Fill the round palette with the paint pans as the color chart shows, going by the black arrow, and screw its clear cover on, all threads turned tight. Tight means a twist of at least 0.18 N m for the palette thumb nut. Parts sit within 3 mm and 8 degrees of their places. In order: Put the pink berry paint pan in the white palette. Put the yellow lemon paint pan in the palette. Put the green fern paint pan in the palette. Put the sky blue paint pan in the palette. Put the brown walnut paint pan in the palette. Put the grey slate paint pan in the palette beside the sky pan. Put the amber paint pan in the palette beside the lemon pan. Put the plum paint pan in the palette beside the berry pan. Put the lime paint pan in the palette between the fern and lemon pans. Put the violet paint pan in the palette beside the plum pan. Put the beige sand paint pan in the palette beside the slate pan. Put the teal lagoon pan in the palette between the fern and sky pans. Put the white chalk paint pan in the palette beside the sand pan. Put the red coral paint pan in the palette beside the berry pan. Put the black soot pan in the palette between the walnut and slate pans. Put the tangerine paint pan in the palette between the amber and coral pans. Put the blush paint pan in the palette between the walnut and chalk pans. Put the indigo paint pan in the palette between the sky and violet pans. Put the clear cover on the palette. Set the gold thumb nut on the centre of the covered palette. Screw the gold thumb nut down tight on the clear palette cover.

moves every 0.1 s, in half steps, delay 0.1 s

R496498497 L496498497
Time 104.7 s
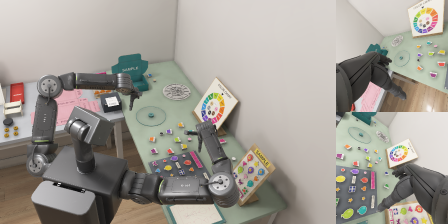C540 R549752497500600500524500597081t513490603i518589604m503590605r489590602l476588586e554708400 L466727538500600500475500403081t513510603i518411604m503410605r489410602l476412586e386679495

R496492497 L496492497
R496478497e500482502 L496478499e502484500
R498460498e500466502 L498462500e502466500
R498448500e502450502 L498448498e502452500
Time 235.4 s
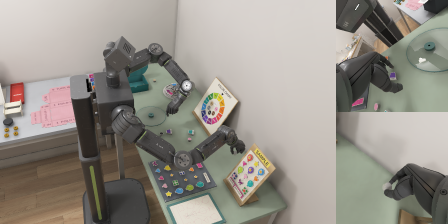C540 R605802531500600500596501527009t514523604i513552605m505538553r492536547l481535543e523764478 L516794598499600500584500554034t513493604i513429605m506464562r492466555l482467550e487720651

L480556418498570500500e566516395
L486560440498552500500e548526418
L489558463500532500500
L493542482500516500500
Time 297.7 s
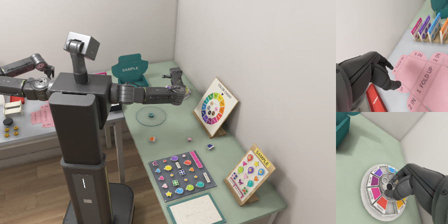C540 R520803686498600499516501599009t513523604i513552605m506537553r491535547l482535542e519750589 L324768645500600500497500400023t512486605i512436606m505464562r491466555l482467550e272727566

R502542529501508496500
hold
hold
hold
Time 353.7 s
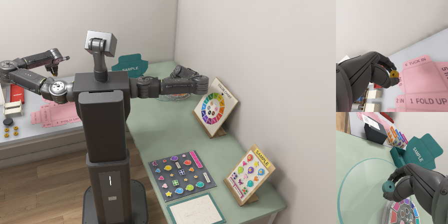C540 R507792661499600499412500547027t513517604i520557605m505557605r491535547l482535543e551728584 L326768658500600500570500429018t512476604i520447605m505445605r491464547l482465543e300716578

R578496618500564498500
R576510618502562498500
R573528613502554498500e476504577
R565540601502546498500e471504580
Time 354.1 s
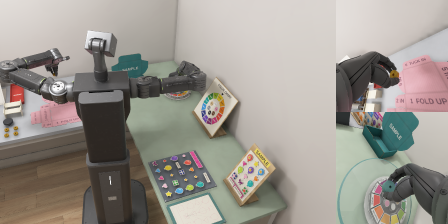C540 R520792680499600498434500575027t513517604i520557605m505557605r491535547l482535543e549729593 L326768658500600500570500429018t512476604i520447605m505445605r491464547l482465543e300716578

R548550575503532496500
R530552545503520496500
R514540521503510496500
hold
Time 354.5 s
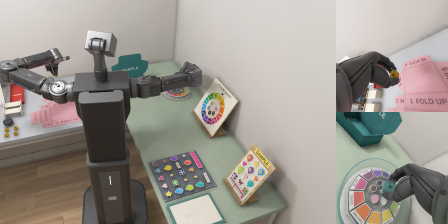C540 R527800692499600499448500585027t513517604i520557605m505557605r491535547l482535543e545730604 L326768659500600500570500429018t512476604i520447605m505445605r491464547l482465543e300716578

hold
hold
hold
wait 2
R496502497
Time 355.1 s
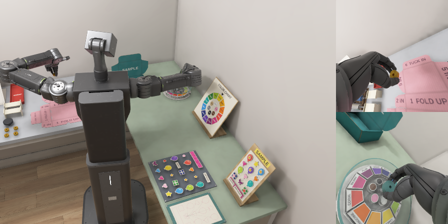C540 R528802693500600500449500586027t513517604i520557605m505557605r491535547l482535543e544730605 L326768658500600500570500429018t512476604i520447605m505445605r491464547l482465543e300716578

R496506499
R496514499
R498518500
R498524498
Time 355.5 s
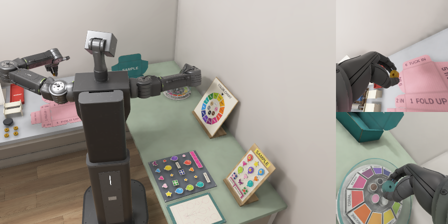C540 R527804693500600500449500586027t513517604i520557605m505557605r491535547l482535543e544731606 L326768658500600500570500429018t512476604i520447605m505445605r491464547l482465543e300716578

R498524498
R498522498t500515497m500491497r500501499
R498518498
R498512498
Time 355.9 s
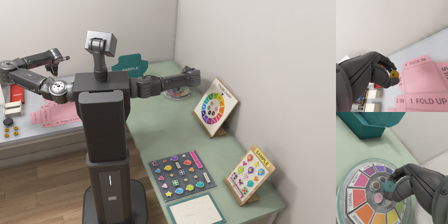C540 R527808693500600500449500586027t513517604i520557605m506557605r491536547l482535543e543732607 L326768658500600500570500429018t512476604i520447605m505445605r491464547l482465543e300716578

R498508498
hold
hold
hold
R500500498t501508499i500496500m500496499
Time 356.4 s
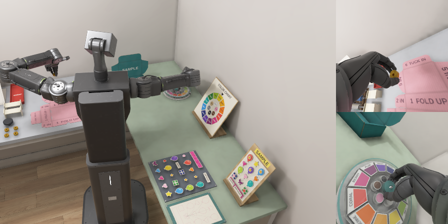C540 R527810693500600500449500586027t512517604i520557605m506557605r491536547l482535543e542733608 L326768658500600500570500429018t512476604i520447605m505445605r491464547l482465543e300716578

Rt501500500i500500501m500499500
Rt500499500i500501500m500501500 Lt501486495i500503499
Rt500499500i500502499m500502500
Rt500498500i500503499m500503500
Rt500498500i500503500m500503500 Lt500488496i499504499m500509496
